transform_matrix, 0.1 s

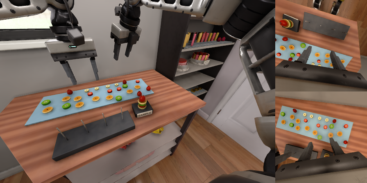R 554 -118 272, 37 20 -91, 48 -88 0, 56. L 461 39 232, 0 0 -100, -11 99 0, 63. Base. Camera 122 -31 387, 75 -28 -59, -35 -94 0
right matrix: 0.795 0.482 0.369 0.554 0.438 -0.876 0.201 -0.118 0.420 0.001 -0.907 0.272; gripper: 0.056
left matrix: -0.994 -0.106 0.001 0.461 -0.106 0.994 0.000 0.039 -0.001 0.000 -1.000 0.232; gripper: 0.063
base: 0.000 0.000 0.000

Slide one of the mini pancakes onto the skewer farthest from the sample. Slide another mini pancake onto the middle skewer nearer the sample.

right matrix: 0.778 0.514 0.361 0.561 0.467 -0.858 0.215 -0.104 0.420 0.001 -0.908 0.244; gripper: 0.047
left matrix: -0.937 -0.350 0.000 0.472 -0.350 0.937 0.000 0.048 -0.001 0.000 -1.000 0.217; gripper: 0.045
